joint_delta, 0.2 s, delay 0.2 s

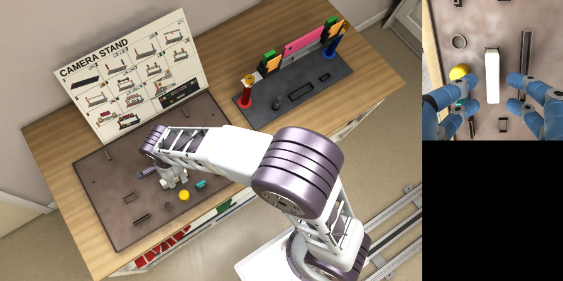R joints -29 23 116 0 41 30, 698 230 105, 0 0 -100, 100 -2 0, 34, tips 18 -25 147, 18 25 146, -18 25 146, -18 -25 146. Torso joints 420. Camera 418 272 1097, 29 -19 -94, -54 -84 0

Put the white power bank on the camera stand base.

R502509506502483497501t500500500i500500500m500501500r500500500
